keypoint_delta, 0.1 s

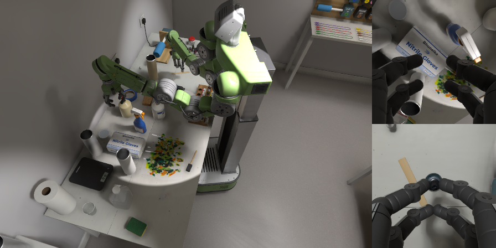R -32 1215 1409, 22 97 -6, -24 0 -97, 9, tips 18 -12 147, 18 13 147, -18 5 145, -18 -8 145. L -373 968 831, 1 100 1, 89 -1 46, 28, tips 18 22 147, 18 -22 147, -18 -22 146, -18 22 146. Base. Camera 1328, 1 82 58, 100 -1 0

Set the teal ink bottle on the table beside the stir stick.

R521518493500500486501500504t500505498i500494498m500499500r500501500 L500500500495500498503500502t500500500i500500500m500501500r500500500
